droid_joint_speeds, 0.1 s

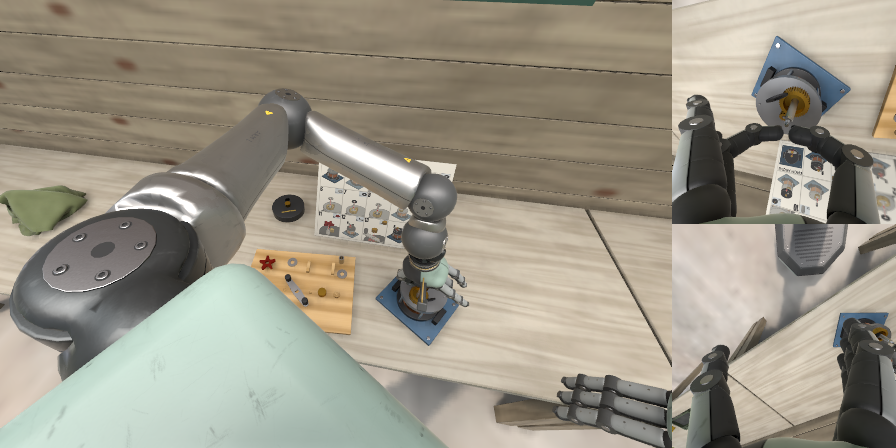R joints -25 139 33 144 -51 22 87, 351 -236 1181, 0 0 -100, 0 100 0, 126, tips 0 -75 145, 23 74 147, 0 74 147, -23 74 147. L joints 83 34 -99 118 -69 -23 103, 468 74 1012, 23 -17 -96, -35 90 -24, 5, tips 0 14 128, 23 -88 140, 0 -8 128, -23 -82 143. Torso joints 886. Base. Head 41 51. Camera 112 50 1607, 47 41 -78, 66 -75 0

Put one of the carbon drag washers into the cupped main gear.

[0.00, 0.00, 0.00, 0.00, 0.00, 0.00, 0.00, 0.00, 0.000, 0.000, 0.000, 0.000, 0.000, 0.000, 0.000, 0.000, 0.000, 0.000, 0.000, 0.000, 0.00, 0.00, 0.00, 0.00, 0.00, 0.00, 0.00, 1.00, 0.000, -0.022, 0.001, 0.000, 0.000, 0.000, 0.000, 0.029, 0.010, 0.000, 0.000, 0.000, 0.000, 0.000, 0.000, 0.00, 0.00, 0.00]
